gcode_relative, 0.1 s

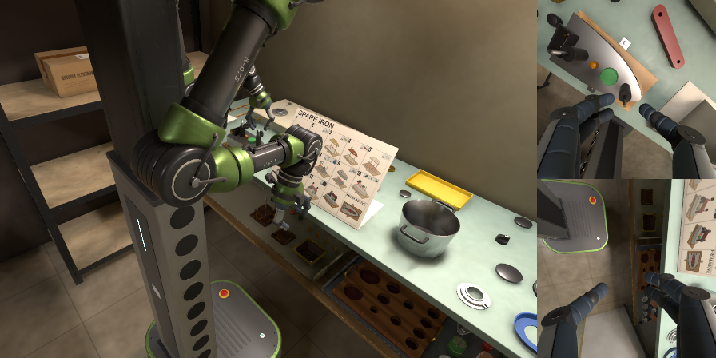R 161 -217 164, 31 1 -95, 95 4 31, 49, tips 0 -34 146, 12 32 147, -12 32 147. L 471 274 152, 0 0 -100, 56 -83 0, 33, tips 0 26 145, 12 -25 146, -12 -25 147. Base. Camera -364 -641 775, 57 58 -59, 73 -68 4

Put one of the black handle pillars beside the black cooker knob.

T1 G91 G1 X0.0 Y0.0 Z0.0 A0.0 B0.0 C0.0 S49.5
T2 G91 G1 X0.4 Y0.1 Z-8.3 A0.0 B0.0 C0.0 S33.9
